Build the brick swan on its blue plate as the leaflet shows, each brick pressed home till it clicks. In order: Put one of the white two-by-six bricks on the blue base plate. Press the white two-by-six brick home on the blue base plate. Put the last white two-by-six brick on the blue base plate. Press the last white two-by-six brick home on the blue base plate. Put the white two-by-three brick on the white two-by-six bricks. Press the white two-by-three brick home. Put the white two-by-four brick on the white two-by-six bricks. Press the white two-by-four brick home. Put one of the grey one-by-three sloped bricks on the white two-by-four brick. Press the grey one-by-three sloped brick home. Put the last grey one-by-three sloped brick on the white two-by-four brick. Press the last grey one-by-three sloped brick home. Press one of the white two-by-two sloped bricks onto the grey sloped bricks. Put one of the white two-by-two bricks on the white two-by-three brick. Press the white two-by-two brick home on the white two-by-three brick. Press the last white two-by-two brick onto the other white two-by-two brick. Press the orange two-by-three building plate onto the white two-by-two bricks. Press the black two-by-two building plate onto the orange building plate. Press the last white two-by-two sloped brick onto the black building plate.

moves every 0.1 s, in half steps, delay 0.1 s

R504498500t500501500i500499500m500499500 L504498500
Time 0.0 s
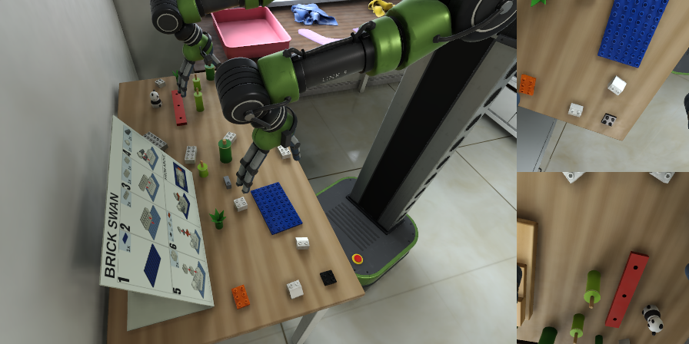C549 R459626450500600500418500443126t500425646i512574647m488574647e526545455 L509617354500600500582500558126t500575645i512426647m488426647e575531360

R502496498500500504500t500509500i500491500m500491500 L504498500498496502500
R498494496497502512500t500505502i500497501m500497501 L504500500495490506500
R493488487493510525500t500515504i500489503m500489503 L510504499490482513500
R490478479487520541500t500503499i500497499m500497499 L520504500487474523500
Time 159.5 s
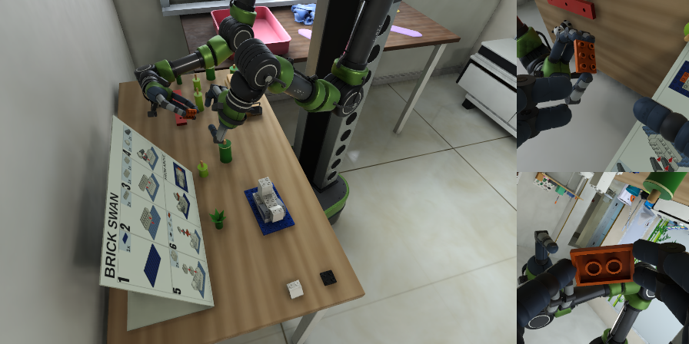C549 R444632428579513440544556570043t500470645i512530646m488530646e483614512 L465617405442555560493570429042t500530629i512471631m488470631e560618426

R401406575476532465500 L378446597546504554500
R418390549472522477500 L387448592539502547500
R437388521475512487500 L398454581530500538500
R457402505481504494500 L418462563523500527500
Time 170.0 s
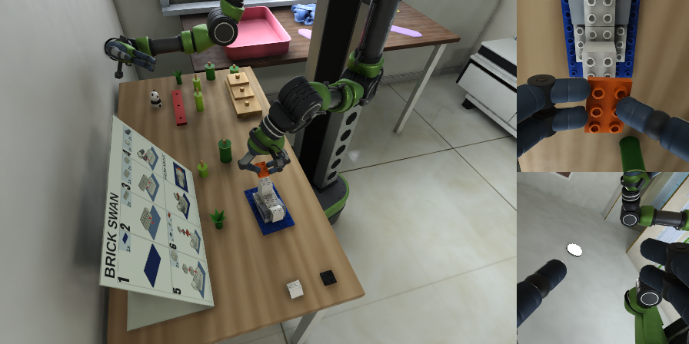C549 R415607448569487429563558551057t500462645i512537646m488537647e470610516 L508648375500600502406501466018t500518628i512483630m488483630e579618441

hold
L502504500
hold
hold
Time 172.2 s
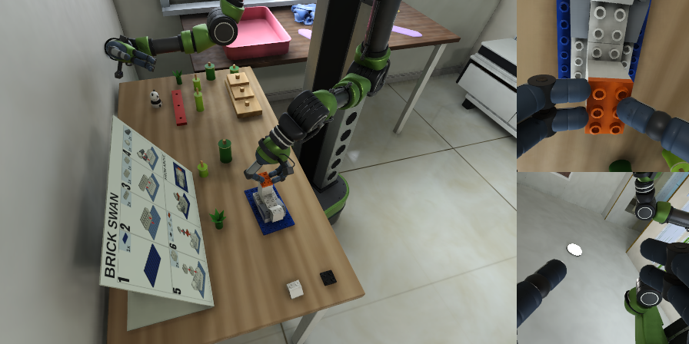C549 R415607448569487429563558551057t500462645i512537646m488537647e470610516 L509655376490599495408489463018t500518627i512483629m488483629e586617450

hold
L504508502t500497500i500502500m500502500
L502500500500500500500t500500501i500500501m500500501
L502496500t500502500i500498500m500498500
L502494500t500503500i500497500m500497500
L502484500t500505500i500495500m500495500
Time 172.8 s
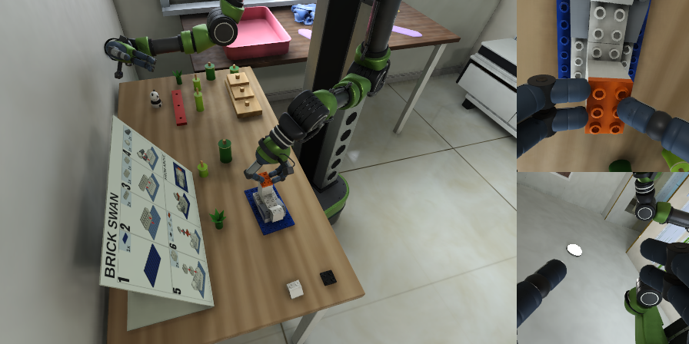C549 R415607448569487429563558551057t500462645i512537646m488537647e470610516 L509655376490599495408489463021t500520627i512482630m488482630e586617450

L504472498t500509501i500490500m500490500
L509452489i500491501m500491501
L519438474500500498500t500506502i500493501
L539446440502502496500t500503501
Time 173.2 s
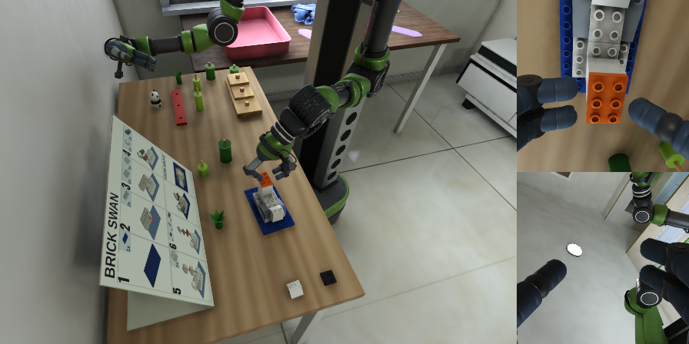C549 R415607448569487429563558551057t500462645i512537646m488537647e470610516 L510648374490599495408489463038t500528628i512473630m488473630e584617448

L559466408503504494500t500502501i500498500m500498500
L574490384503506494500
L581506374503506492500m500499500
L583518375503506492500
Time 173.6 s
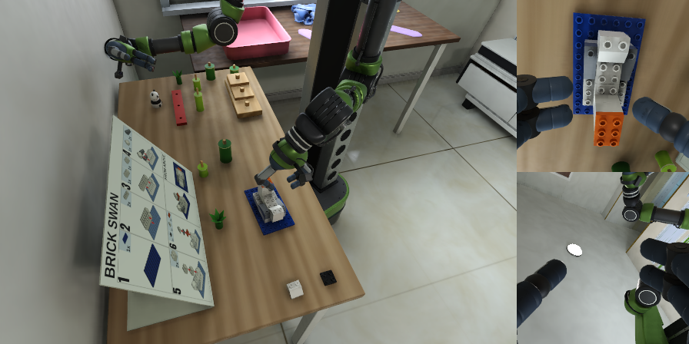C549 R415607448569487429563558551057t500462645i512537646m488537647e470610516 L521645357493600497407493465041t500530629i512471631m488471630e575619439

L583524375503506492500
L582528377503508492500
L580532376501508492500
L578540378501506492500
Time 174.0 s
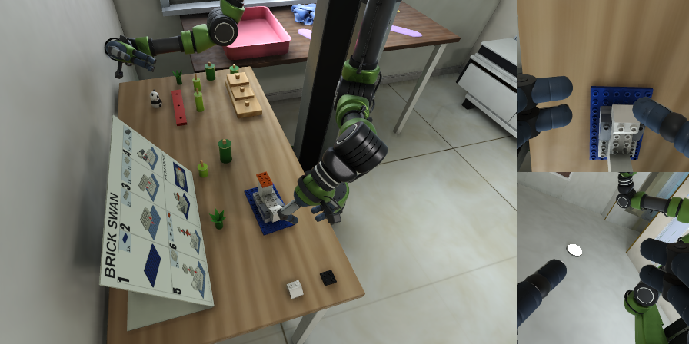C549 R415607448569487429563558551057t500462645i512537646m488537647e470610516 L534650336497600499405497469042t500530629i512471631m488471630e571618422

L574548384501506492500
L563558405
L548562429500504496500
L529556461
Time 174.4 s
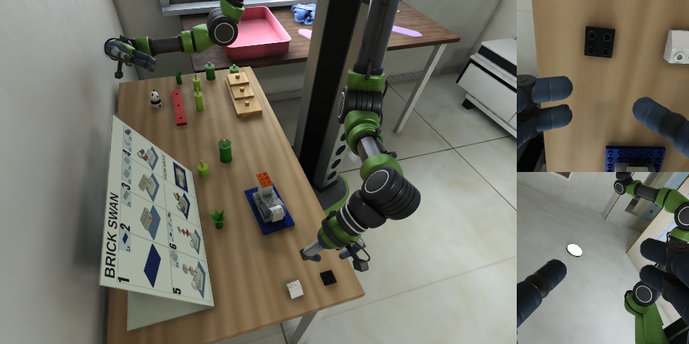C549 R415607448569487429563558551057t500462645i512537646m488537647e471610516 L546659318501600501404501472042t500530629i512471631m488471630e571615408

L514542481
L504524496
hold
L500502502
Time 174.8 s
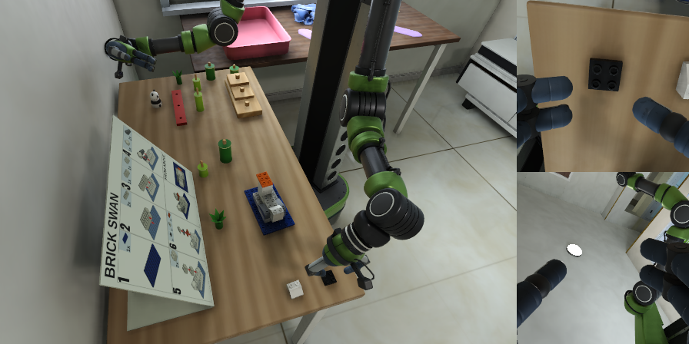C549 R415607448569487429563558551057t500462645i512537646m488537647e471610516 L547665316501600501404501472042t500530629i512471631m488471630e571614406

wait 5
L500498502
hold
hold
L500520502
L500540502
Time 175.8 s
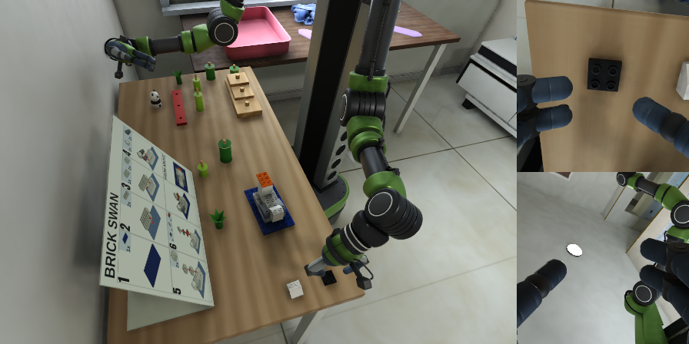C549 R415607448569487429563558551057t500462645i512537646m488537647e470610516 L547665316501600500404501472042t500530629i512471631m488471630e571614406

L500554504
L500550502
L500540502
L500526502
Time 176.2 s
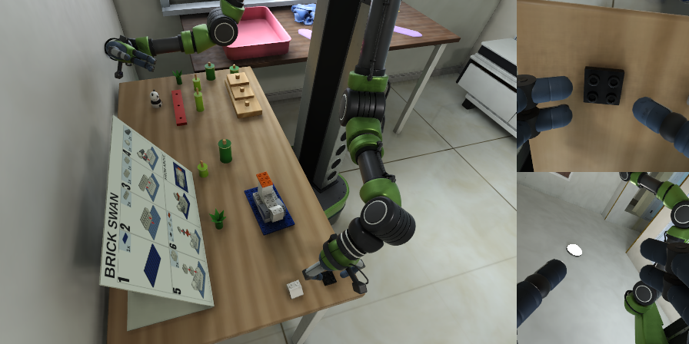C549 R415607448569487429563558551057t500462645i512537646m488537647e470610516 L547672316501600501404501472042t500530629i512471631m488471630e571615407

L502514502
hold
hold
hold
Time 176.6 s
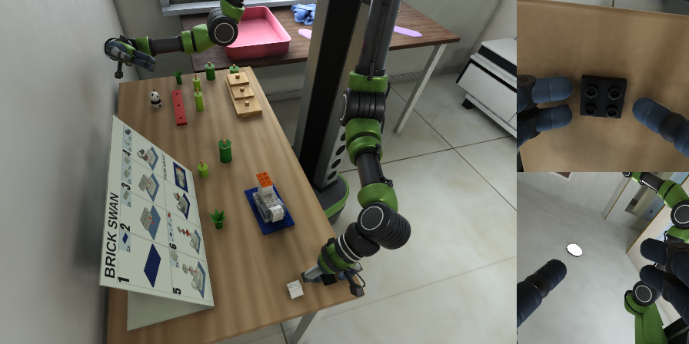C549 R415607448569487429563558551057t500462645i512537646m488537647e470610516 L547676316501600500404501472042t500530629i512471631m488471630e571615407

Lt500496500i500504500m500504500
Lt500495500i500505500m500505500
Li500505500
Lt500495500i500505500m500505500
Lt500495500i500505500m500505500
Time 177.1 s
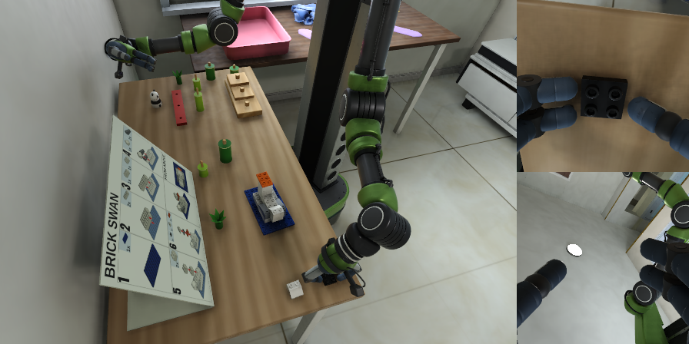C549 R415607448569487429563558551057t500462645i512537646m488537647e470610516 L547676316501600500404501472033t500525629i512476631m488475630e571615407

Lt500495500i500505500m500505500
Lt500495500i500505500m500505500
Lt500495500i500505500m500505500
Lt500499499i500501499m500501499
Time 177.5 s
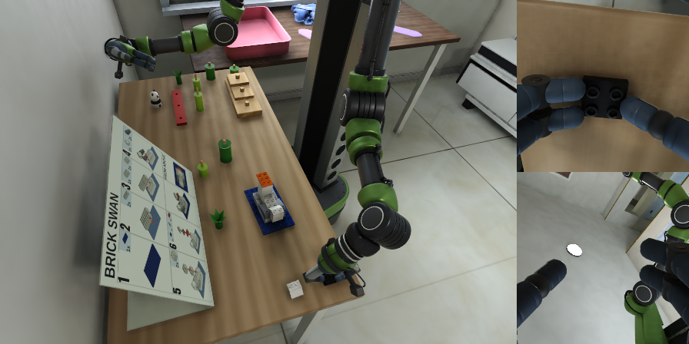C549 R415607448569487429563558551057t500462645i512537646m488537647e470610516 L547676316501600500404501472023t500520629i512480631m488480631e571615407

Lt500498498i500502498m500502498
hold
L500498500t500496499i500504499m500504499
hold
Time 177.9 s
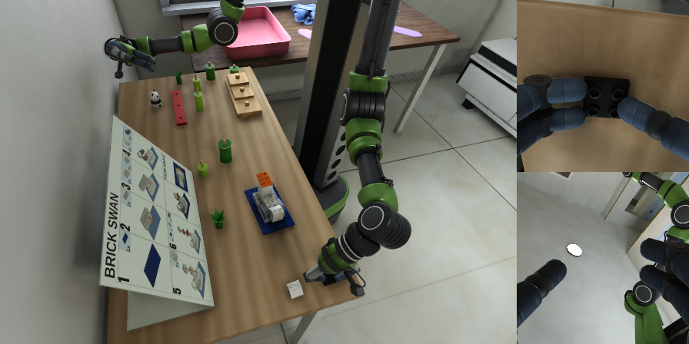C549 R415607448569487429563558551057t500462645i512537646m488537647e470610516 L547676316501600500404501472021t500519628i512481630m488481630e571615407

L500494500t500495499i500505499
L500492502m500505498
L502482502t500494497i500505498
L500470504t500493496i500506498m500505498
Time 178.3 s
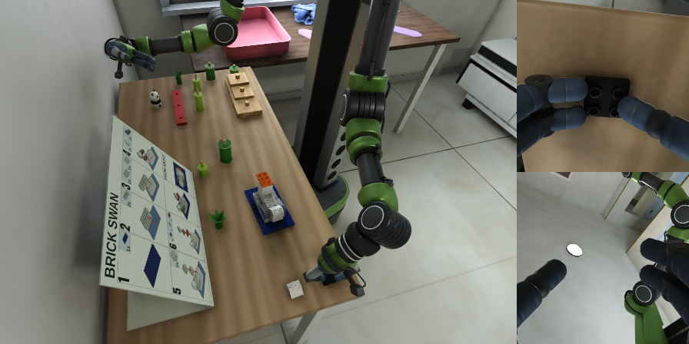C549 R415607448569487429563558551057t500462645i512537646m488537647e470610516 L547675316501600500404501472021t500519629i512481631m488481631e571615407

L497448510
L487428523500498500500
L468416551
L449414581500496500500
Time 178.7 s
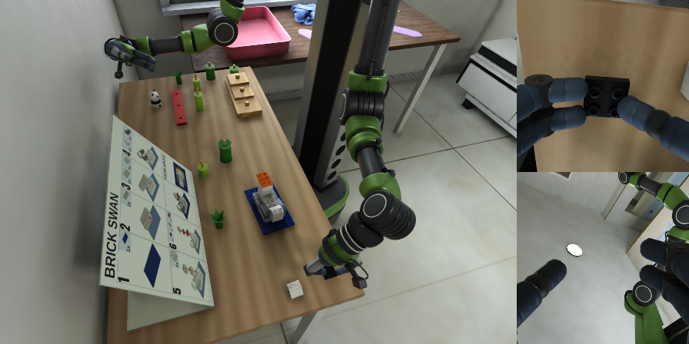C549 R415607448569487429563558551057t500462645i512537646m488537647e470610516 L545664319501600500404501472021t500519629i512481631m488481631e571615410

L434422605500496500500
L426432616502494500500
L424440622502494500500
L423446624502494500500
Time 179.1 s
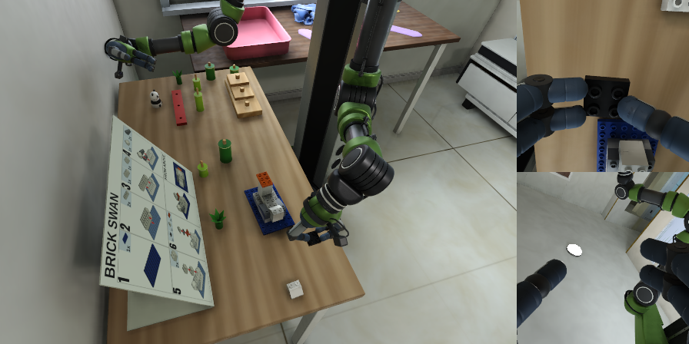C549 R415607448569487429563558551057t500462645i512537646m488537647e470610516 L534654335502600500405502469021t500519629i512481631m488481631e570618420

L421450626500494500500
L421456626500494500500
L419462626502494502500
L422472622502494502500
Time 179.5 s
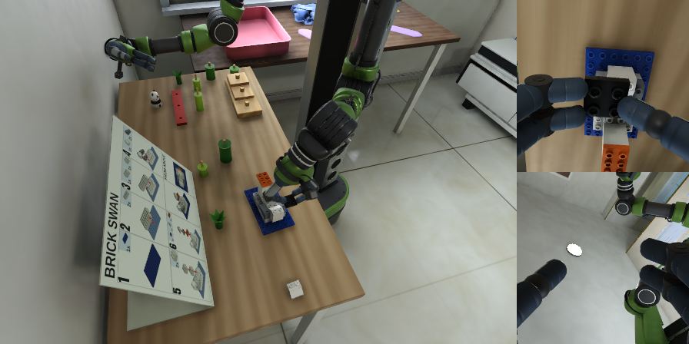C549 R415607448569487429563558551057t500462645i512537646m488537647e470610516 L521645356502600500406502466021t500519629i512481631m488481631e572619433

L431494609
L446516588
L468530555
L485534526
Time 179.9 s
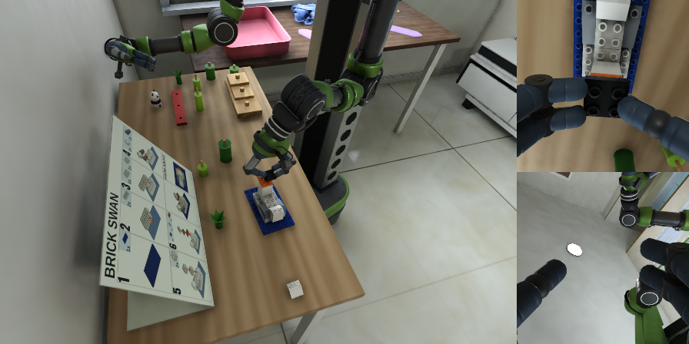C549 R415607448569487429563558551057t500462645i512537646m488537647e470610516 L509645374502600500407502464021t500519629i512481631m488481631e579619441

L497524510
hold
hold
L502500500
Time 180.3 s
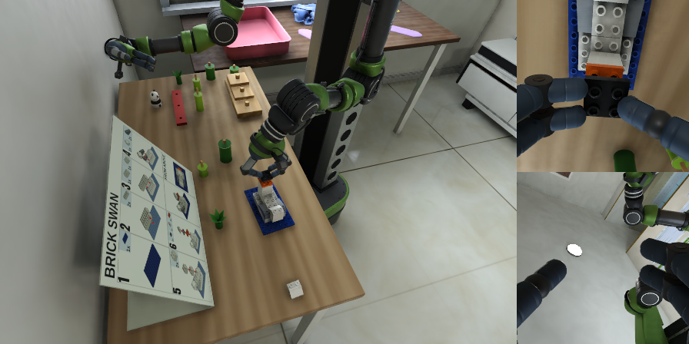C549 R415607448569487429563558551057t500462645i512537646m488537647e470610516 L508649375501600500407501464021t500519629i512481631m488481631e580618442

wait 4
L502500498
hold
hold
hold
